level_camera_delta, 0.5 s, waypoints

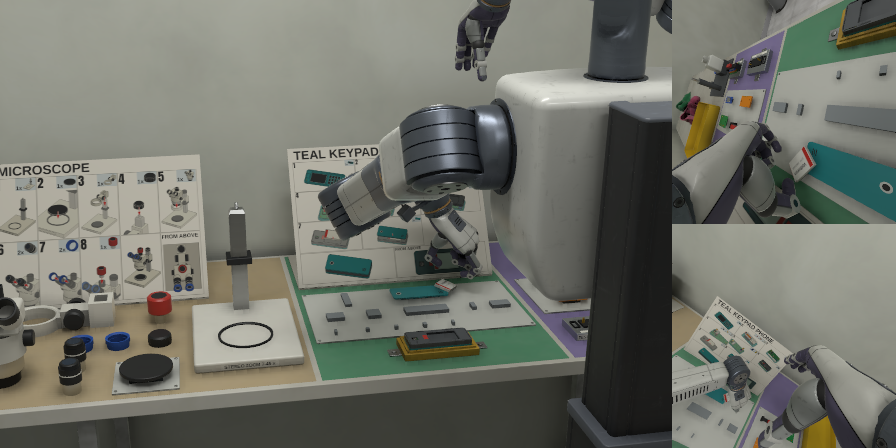R 245 279 1633, 0 100 0, -17 0 98, 96, tips 15 -12 123, 21 106 124, 4 106 125, -13 107 122, -28 104 102. L 229 708 1702, -9 94 32, -87 -23 44, 26, tips 16 -19 106, 17 -75 107, 6 -44 74, -10 -40 66, -21 -39 59. Base. Camera 1530, 0 33 94, 100 1 0

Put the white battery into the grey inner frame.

R500500500 L494519498479494513499t500500500i500500500m500500500r499500499l500500500 B500500500
